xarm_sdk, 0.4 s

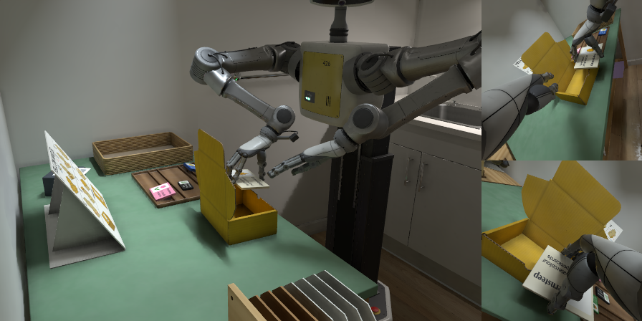R 463 75 913, 15 -2 -99, 99 -1 15, 101, tips 9 -7 134, 25 111 135, 7 110 135, -11 110 132. L 422 347 977, 8 -6 -99, -70 70 -10, 40, tips 30 -104 101, 29 -155 105, 5 -166 110, -19 -156 105. Base. Camera 1070 1127 1396, -46 -83 -33, -88 48 0
right.set_servo_cartesian([463.2, 74.8, 912.9, 171.1, 0.8, 89.1])
right.set_gripper_position(829)
right.move_thumb(9.1, -7.1, 133.9)
right.move_index(25.3, 110.5, 135.5)
right.move_middle(6.5, 109.9, 135.4)
right.move_ring(-10.9, 110.5, 131.5)
left.set_servo_cartesian([422.1, 346.9, 976.8, -174.2, 1.0, -135.0])
left.set_gripper_position(329)
left.move_thumb(30.4, -104.2, 100.7)
left.move_index(28.8, -155.3, 104.5)
left.move_middle(4.7, -165.7, 110.0)
left.move_ring(-19.2, -156.5, 105.2)
base.move(0.0, 0.0, 0.0)

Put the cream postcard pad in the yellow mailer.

right.set_servo_cartesian([510.7, 130.9, 911.6, 171.1, 0.2, 86.1])
right.set_gripper_position(710)
right.move_thumb(8.1, 14.8, 136.9)
right.move_index(24.7, 99.6, 138.4)
right.move_middle(6.3, 103.0, 135.6)
right.move_ring(-11.0, 107.6, 132.1)
left.set_servo_cartesian([422.2, 345.9, 977.3, -174.2, 1.0, -135.0])
left.set_gripper_position(325)
left.move_thumb(30.3, -104.2, 100.7)
left.move_index(28.6, -155.1, 104.9)
left.move_middle(4.8, -165.6, 110.6)
base.move(0.0, -0.1, 0.0)
